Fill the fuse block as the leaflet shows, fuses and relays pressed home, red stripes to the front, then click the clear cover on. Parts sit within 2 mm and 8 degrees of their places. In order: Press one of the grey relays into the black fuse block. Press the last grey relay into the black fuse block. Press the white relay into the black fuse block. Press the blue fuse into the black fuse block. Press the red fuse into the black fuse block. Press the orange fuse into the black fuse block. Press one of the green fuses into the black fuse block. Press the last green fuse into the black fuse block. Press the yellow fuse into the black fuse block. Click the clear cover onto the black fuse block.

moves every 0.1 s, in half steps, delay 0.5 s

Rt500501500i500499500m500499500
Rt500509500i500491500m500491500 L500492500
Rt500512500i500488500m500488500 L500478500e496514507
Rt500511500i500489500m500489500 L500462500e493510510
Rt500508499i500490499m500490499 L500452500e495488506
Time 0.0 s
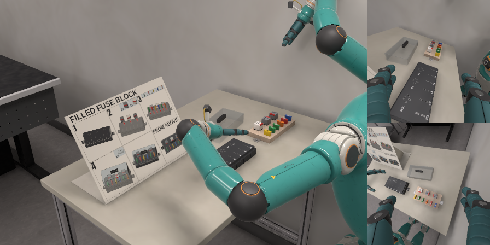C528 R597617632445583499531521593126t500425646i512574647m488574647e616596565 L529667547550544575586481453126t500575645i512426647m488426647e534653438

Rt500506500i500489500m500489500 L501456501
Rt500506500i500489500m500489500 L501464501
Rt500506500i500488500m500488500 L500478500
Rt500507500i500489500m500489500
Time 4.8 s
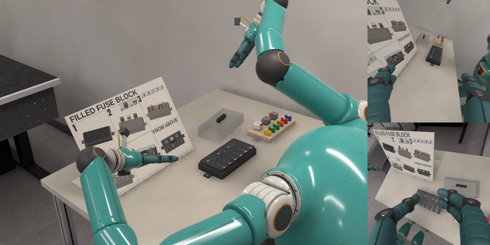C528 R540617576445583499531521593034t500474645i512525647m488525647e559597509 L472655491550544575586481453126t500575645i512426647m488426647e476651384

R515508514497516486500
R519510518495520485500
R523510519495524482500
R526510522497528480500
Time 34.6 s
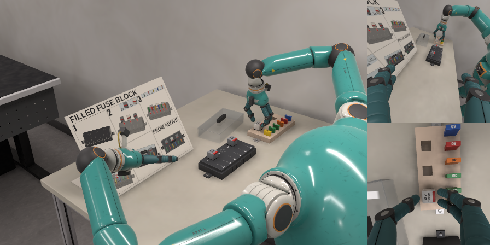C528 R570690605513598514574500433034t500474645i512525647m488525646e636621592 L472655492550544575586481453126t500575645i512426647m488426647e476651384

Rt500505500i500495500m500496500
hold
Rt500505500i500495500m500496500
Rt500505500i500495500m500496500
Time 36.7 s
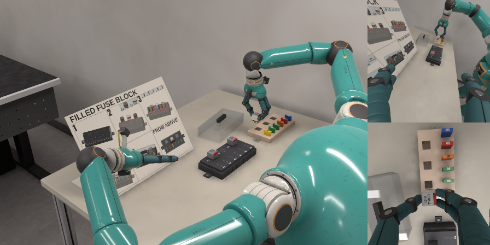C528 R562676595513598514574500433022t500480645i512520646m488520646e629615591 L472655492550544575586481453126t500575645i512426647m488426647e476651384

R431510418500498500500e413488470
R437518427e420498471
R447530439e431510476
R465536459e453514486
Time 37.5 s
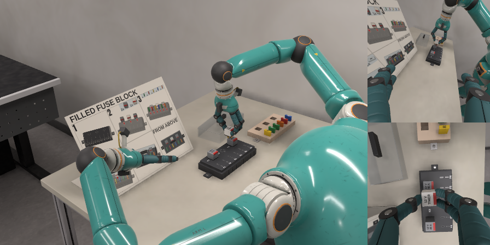C528 R534677563514598514574499433022t500480645i512520646m488520646e593611582 L472655491550544575586481453126t500575645i512426647m488426647e476651384

hold
hold
R500502503499502499500
R500504503497504497500
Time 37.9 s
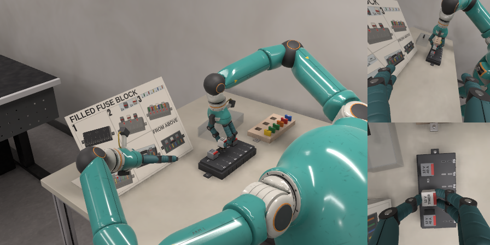C528 R531684559514598514574499433022t500480645i512520646m488520646e589613581 L472655492550544575586481453126t500575645i512426647m488426647e476651384

R499506501
R500506500
R500508500
R500510500
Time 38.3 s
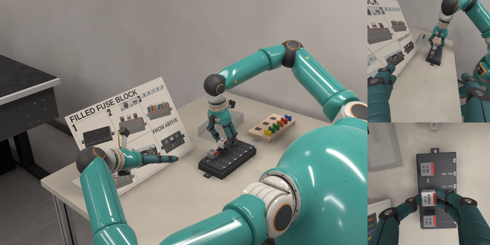C528 R530684559514598513574499433022t500480645i512520646m488520646e589613581 L472655491550544575586481453126t500575645i512426647m488426647e476651384

R500508500
hold
hold
R500510500
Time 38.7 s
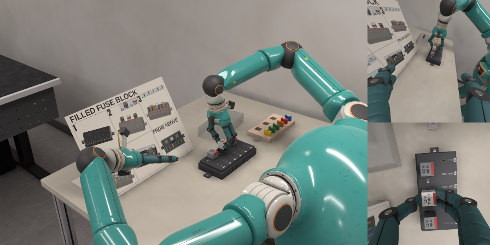C528 R530686559515598512573497432022t500480645i512520646m488520646e589614582 L472655491550544575586481453126t500575645i512426647m488426647e476651384

R500516500
R500520500
R501522501
R501520501
R501512501
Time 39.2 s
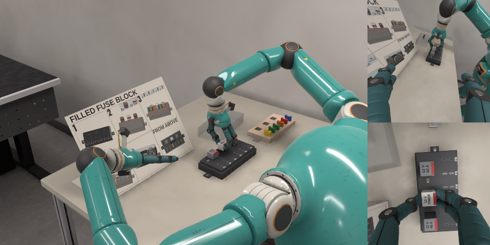C528 R530686559515598512573497432022t500480645i512520646m488520646e589614582 L472655491550544575586481453126t500575645i512426647m488426647e476651384

R500504500t500519492i500484494m500484494
R500496500
R500494500
hold
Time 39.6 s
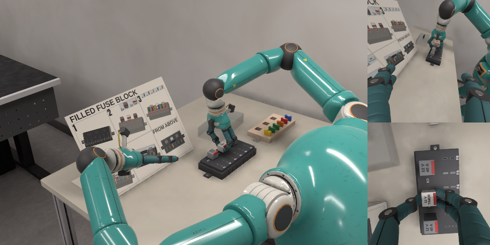C528 R530689559515598512573498432022t500481645i512520646m488520646e588615582 L472655491550544575586481453126t500575645i512426647m488426647e476651384

hold
Rt500510497i500492498m500492498
Rt500501500i500499500m500499500
Rt500499500i500501500m500501500
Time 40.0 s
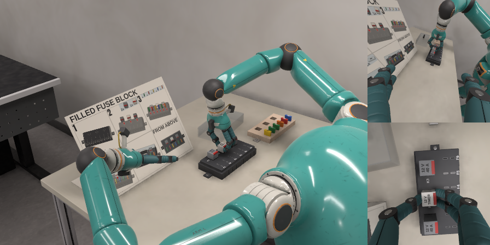C528 R530688559515598512573497432022t500480645i512520646m488520646e588615582 L472655492550544575586481453126t500575645i512426647m488426647e476651384

Rt500498500i500503500m500503500
Rt500498499
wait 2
Rt500498501
R500492500t500498501i500501500
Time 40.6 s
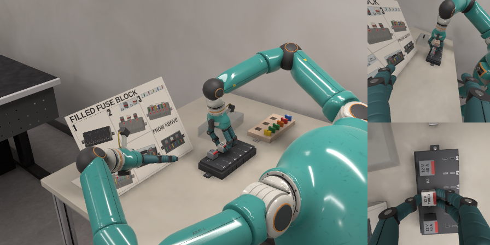C528 R530688559515598512573497432026t500478646i512521647m488522647e588615582 L472655492550544575586481453126t500575645i512426647m488426647e476651384

R501476501500498500500m500501500
R513466510500490500500t500505500i500495500m500495500
R530470523499480501500
R546478538499470501500t500505500i500495500m500495500
R558486549499466501500t500505500i500495500m500495500
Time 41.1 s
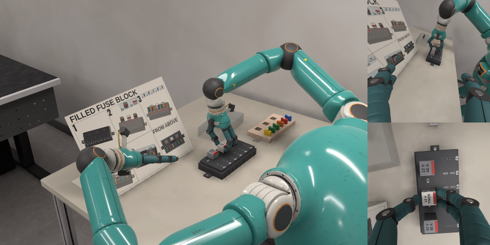C528 R530687559515598512573497432031t500475645i512523647m488523647e588614582 L472655492550544575586481453126t500575645i512426647m488426647e476651384

R562492551499464499500t500503499i500497499m500497499
R564496552499464499500t500510496i500492497m500492497
R562498553499464501500t500503499i500497499m500498499e588506517
R562498553497462500500t500507498i500495499m500495499e588506512
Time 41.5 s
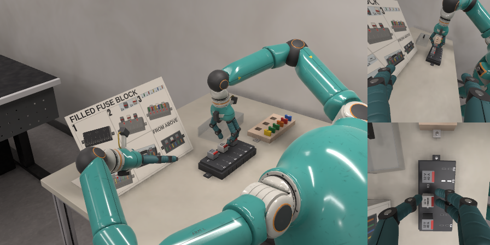C528 R536681564512598514582498443022t500480645i512519647m488519647e598612585 L472655491550544575586481453126t500575645i512426647m488426647e476651384

R562498553499462499500t500497503i500502502m500502502
R564502552499464499500t500501500i500499500m500499500
R564502552497464500500t500496502i500503501m500502501
R562500553497462500500t500497501
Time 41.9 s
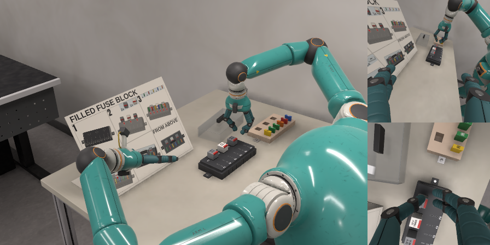C528 R550679576507599515595498468008t500487643i512513645m488513645e617614590 L472655491550544575586481453126t500575645i512426647m488426647e476651384

R561500552499462499500m500502501
R561498552499464499500
R562500553499464499500
R564500555499462499500
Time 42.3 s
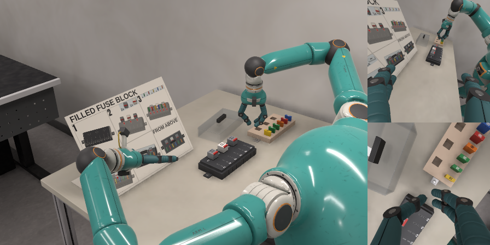C528 R564679587502599514600498496009t500487644i512513646m488513646e637618591 L472655492550544575586481453126t500575645i512426647m488426647e476651384

R561500552499462499500
R561502552499464499500
R561506552499464499500
R562510553499462499500
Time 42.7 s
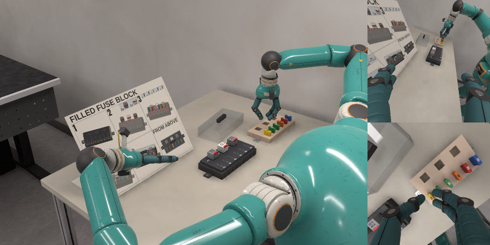C528 R578679599498599513597499524013t500484646i512515646m488515647e654622588 L472655491550544575586481453126t500575645i512426647m488426647e476651384

R559516551497462497500
R554526545497464497500
R539532534499470499500
R522534518500480500500
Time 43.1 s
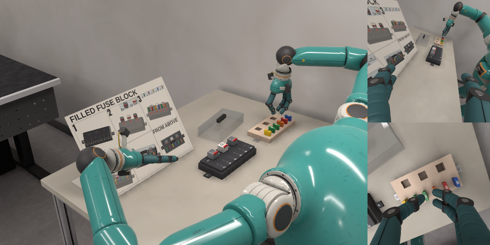C528 R591680610495599510586499550013t500484646i512515646m488515647e666625582 L472655491550544575586481453126t500575645i512426647m488426647e476651384

R507526507500490500500
hold
R500502500
hold
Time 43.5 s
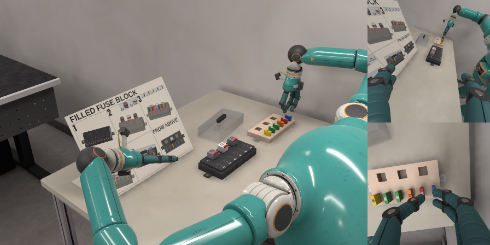C528 R603685620494600506570500571013t500484646i512515646m488515647e671626579 L472655492550544575586481453126t500575645i512426647m488426647e476651384

hold
R500506500
R499514501499502499500
R497516500
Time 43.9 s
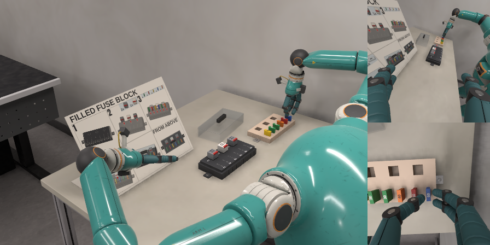C528 R604688621493600506567500574013t500484646i512515646m488515647e672626579 L472655492550544575586481453126t500575645i512426647m488426647e476651384

R497514500
R500512500
R500508500
hold
hold
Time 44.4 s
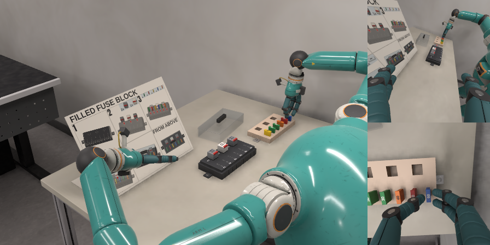C528 R604691621494600505568500574013t500484646i512515646m488515647e671626579 L472655492550544575586481453126t500575645i512426647m488426647e476651384

Rt500505500i500496500m500496500
Rm500495500
Rt500505500i500495500m500495500
Rt500501500i500495500m500495500
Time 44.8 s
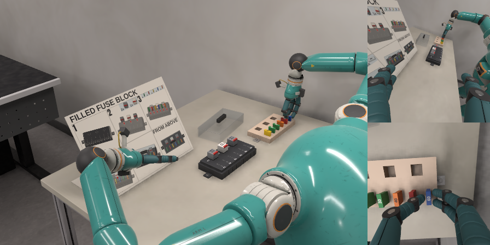C528 R603692621494600505568500574013t500484646i512515646m488515647e671627580 L472655492550544575586481453126t500575645i512426647m488426647e476650384

Rt500505498i500497499m500496499
Rt500514493i500491496m500491495
Rt500522488i500486493m500486492
Rt500522488i500485492m500484492
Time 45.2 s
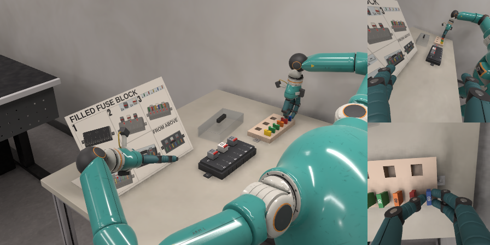C528 R603692621494600505568500574007t500488646i512512647m488511647e671627580 L472655492550544575586481453126t500575645i512426647m488426647e476651384

R500498500i500484493
R500484500
R499464499i500485493
R487444485
R474434470501500499500
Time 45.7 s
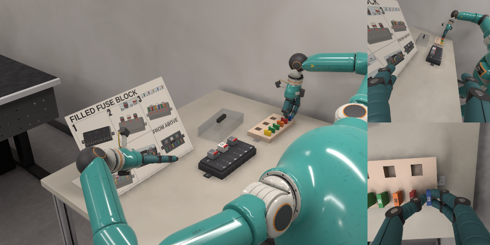C528 R603692621494600505568500574003t500490645i512510646m488510646e671627580 L472655492550544575586481453126t500575645i512426647m488426647e476651384

R456446450
R442464434500500497500
R434478427500500497500
R431490424501500499500e457482520
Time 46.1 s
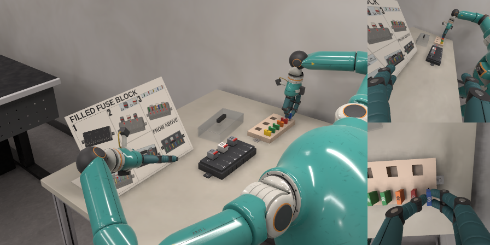C528 R603687621494600506568500574003t500490645i512510646m488510646e671626579 L472655492550544575586481453126t500575645i512426647m488426647e476651384

R431496424
R431496424501500499500
R433502426
R431502427500498500500
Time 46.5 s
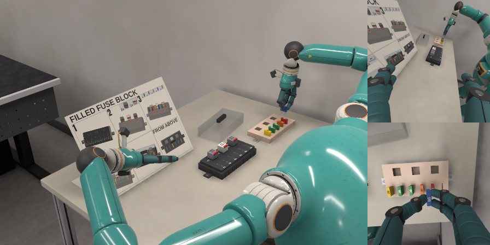C528 R592676609495600507568498574003t500490645i512510646m488510646e665624583 L472655491550544575586481453126t500575645i512426647m488426647e476650384

R431502424500498500500e420476515
R431500421
R431500424500500500500
R433502426501500499500
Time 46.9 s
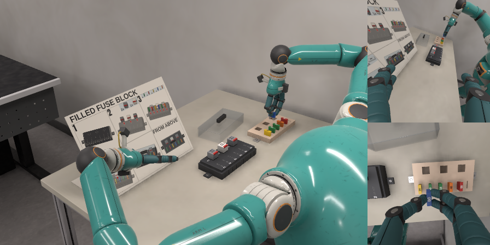C528 R577675592497600508568496574003t500490645i512510646m488510646e652620588 L472655491550544575586481453126t500575645i512426647m488426647e476650384

R431506424e399480493
R434512427e405482487
R444520436499498499500e415490485
R456528450
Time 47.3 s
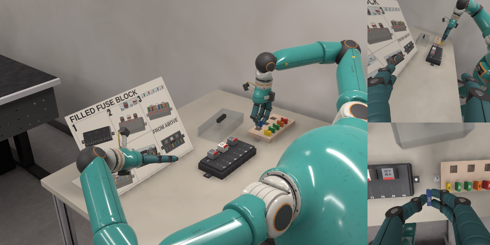C528 R562676575498600509567495574003t500490645i512510646m488510646e633615591 L472655491550544575586481453126t500575645i512426647m488426647e476650384

R475532474500500500500
R491528492
R499518499t500520490i500484492
hold
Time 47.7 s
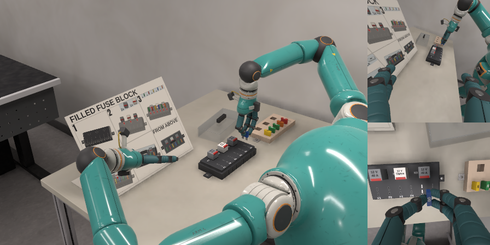C528 R547678559499600509567494574003t500490645i512510646m488510646e611612589 L472655491550544575586481453126t500575645i512426647m488426647e476650384

hold
hold
R499502501
R499504501499502499500
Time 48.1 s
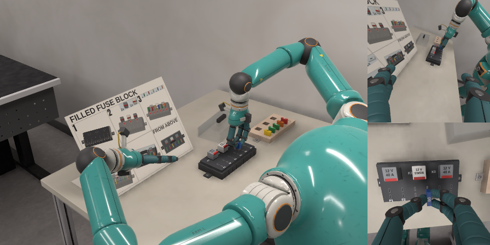C528 R543684554500600509566493574003t500490645i512510646m488510646e605614588 L472655492550544575586481453126t500575645i512426647m488426647e476650384

R499506501
R500506500
R500508500
R500510500
R500508500
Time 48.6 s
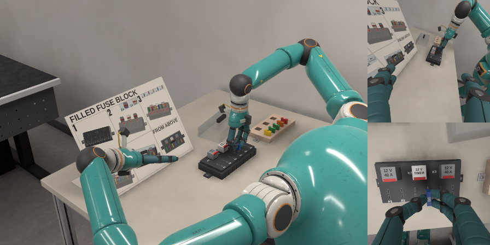C528 R543685554500600509567493574003t500490645i512510646m488510646e605614588 L472655492550544575586481453126t500575645i512426647m488426647e476651384

hold
hold
R501510501
R501518501
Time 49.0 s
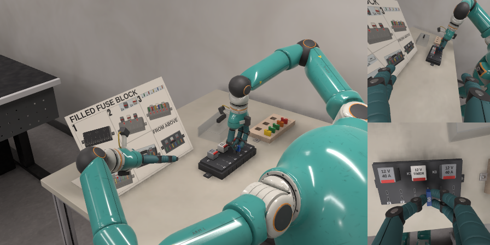C528 R543686554500600509567493574003t500490645i512510646m488510646e604615588 L472655491550544575586481453126t500575645i512426647m488426647e476651384

R500522500
R501520501
R500516503
hold
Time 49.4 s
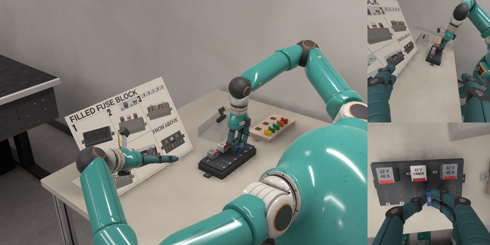C528 R543687554500600509567494574003t500490645i512510646m488510646e604615589 L472655491550544575586481453126t500575645i512426647m488426647e476650384

R501502501
R501496501
R500496500
R500496500
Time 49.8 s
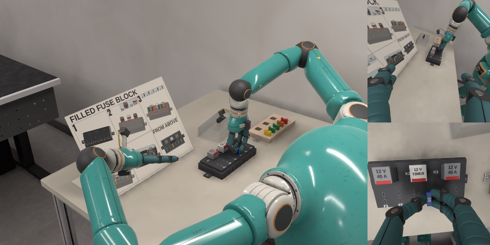C528 R543689554500600509567494574002t500490645i512510646m488510646e604616589 L472655491550544575586481453126t500575645i512426647m488426647e476650384

hold
hold
Rt500510496i500491497m500492497
Rt500500499i500499500m500499500
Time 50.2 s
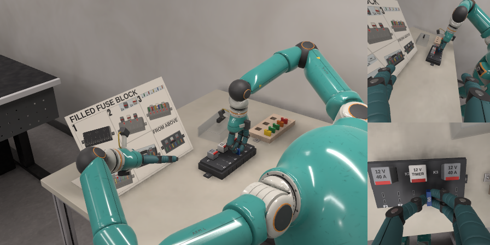C528 R543689554500600508567493574003t500490645i512510646m488510646e604616589 L472655492550544575586481453126t500575645i512426647m488426647e476651384

Rt500499500i500501500m500501500
Rt500498500i500503500m500503500
Ri500502499
hold
Ri500499500
hold
R501492501
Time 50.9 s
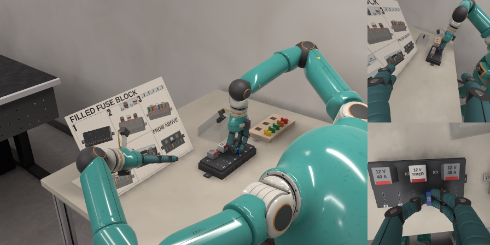C528 R543689554500600509567493574008t500487645i512513646m488513646e604616589 L472655492550544575586481453126t500575645i512426647m488426647e476650384

R501476501
R513464515
R535462539499500501500t500499500i500501500
R554470556t500498500e585494512
R563482568499500501500i500502500m500501500e598500510
R566492573
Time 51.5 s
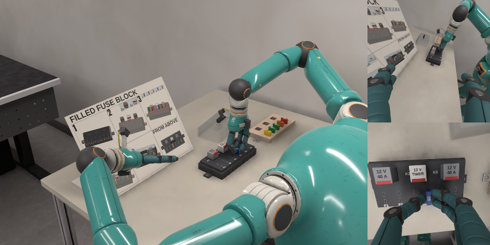C528 R543687554500600509567493574009t500486645i512512646m488514646e605615589 L472655492550544575586481453126t500575645i512426647m488426647e476650384

R567496574500500500500t500499500
R567498574500500503500
R567500574
R567500574
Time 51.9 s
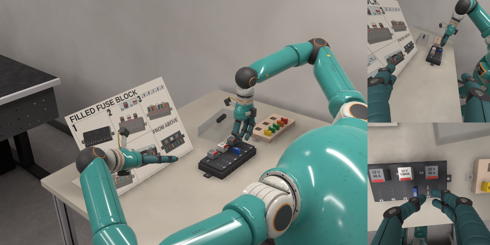C528 R551680563499600508567495574011t500485645i512513646m488514646e622614591 L472655492550544575586481453126t500575645i512426647m488426647e476651384

R567500574500500500500
R567500574499500501500
R567502574
R567506574501498501500
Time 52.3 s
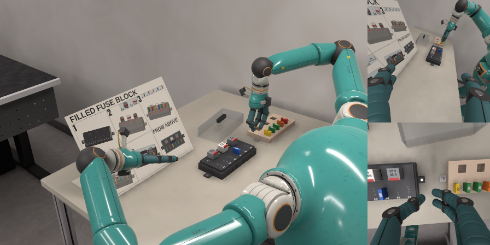C528 R568679582497600507567497574013t500484645i512514646m488514646e644619590 L472655492550544575586481453126t500575645i512426647m488426647e476651384

R567510574500498503500
R560518568
R548528554
R532532536
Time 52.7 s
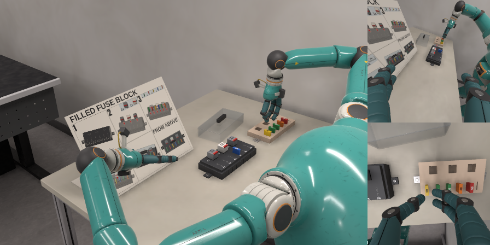C528 R581679596496600506567498574013t500484645i512514646m488514646e660623585 L472655491550544575586481453126t500575645i512426647m488426647e476651384

R516532518
R504524507
R500510500
R499502499
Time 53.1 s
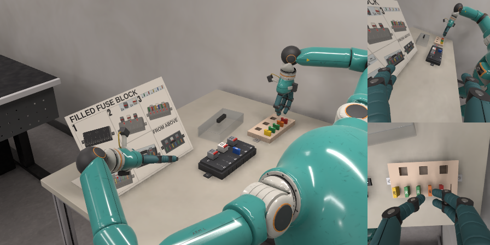C528 R595682612494600506566500575013t500484645i512514646m488514646e669626581 L472655491550544575586481453126t500575645i512426647m488426647e476651384

hold
hold
R500508500499502501500
R500514500496502502500
